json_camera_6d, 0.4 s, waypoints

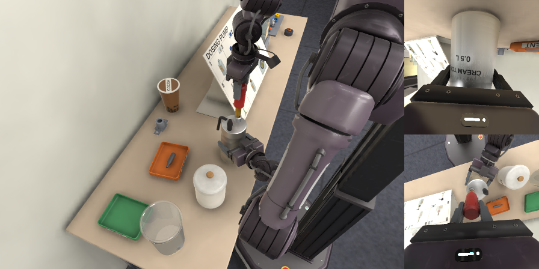R 118 -132 786, 4 63 78, -55 66 -51, 33. L 111 17 951, -46 -47 76, -87 40 -28, 89. Base. Camera 853, -4 -63 -78
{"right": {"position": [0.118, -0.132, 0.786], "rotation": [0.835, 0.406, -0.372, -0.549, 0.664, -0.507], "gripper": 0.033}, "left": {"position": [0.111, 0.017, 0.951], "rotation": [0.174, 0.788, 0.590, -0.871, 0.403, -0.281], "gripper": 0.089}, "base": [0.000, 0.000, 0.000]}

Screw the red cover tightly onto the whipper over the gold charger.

{"right": {"position": [0.120, -0.107, 0.818], "rotation": [0.899, 0.318, -0.300, -0.435, 0.712, -0.551], "gripper": 0.023}, "left": {"position": [0.111, 0.017, 0.952], "rotation": [0.175, 0.788, 0.591, -0.872, 0.403, -0.280], "gripper": 0.079}, "base": [0.000, 0.000, 0.000]}
